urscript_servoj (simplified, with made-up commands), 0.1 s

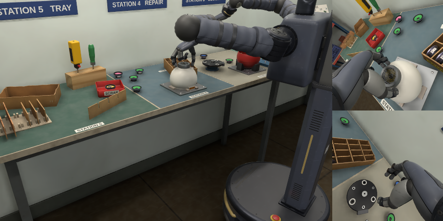R joints 107 42 -91 110 73 -76 62, 551 -119 191, 0 0 -100, 99 16 0, 57, tips 15 10 125, 24 83 126, 6 83 125, -10 40 66, -21 39 60. L joints 108 51 -103 125 67 -100 115, 480 237 122, 0 -1 -100, -72 -69 1, 65, tips 15 -7 124, 24 -87 125, 6 -87 125, -10 -41 66, -21 -39 59. Torso joints 579. Base. Camera -340 1268 522, 60 -66 -45, -74 -67 1
right: servoj([1.8666, 0.7286, -1.5966, 1.9116, 1.2786, -1.3305, 1.0756])
right: rq_move(103)
right: set_thumb([0.015, 0.010, 0.125])
right: set_index([0.024, 0.083, 0.126])
right: set_middle([0.006, 0.083, 0.125])
right: set_ring([-0.010, 0.040, 0.066])
right: set_little([-0.021, 0.039, 0.060])
left: servoj([1.8866, 0.8815, -1.7974, 2.1887, 1.1690, -1.7535, 2.0136])
left: rq_move(82)
left: set_thumb([0.015, -0.007, 0.124])
left: set_index([0.024, -0.087, 0.125])
left: set_middle([0.006, -0.087, 0.125])
left: set_ring([-0.010, -0.041, 0.066])
left: set_little([-0.021, -0.039, 0.059])
set_torso([0.579])
set_base([0.000, 0.000, 0.0000])

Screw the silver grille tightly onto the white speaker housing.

right: servoj([1.8676, 0.7302, -1.5955, 1.9132, 1.2799, -1.3310, 1.0756])
right: rq_move(102)
right: set_thumb([0.015, 0.011, 0.125])
left: servoj([2.0070, 0.6896, -1.9639, 2.0177, 1.4423, -1.8527, 2.4697])
left: rq_move(81)
left: set_thumb([0.015, -0.006, 0.124])
left: set_index([0.024, -0.086, 0.125])
left: set_middle([0.006, -0.086, 0.125])
set_base([0.000, 0.000, -0.0002])
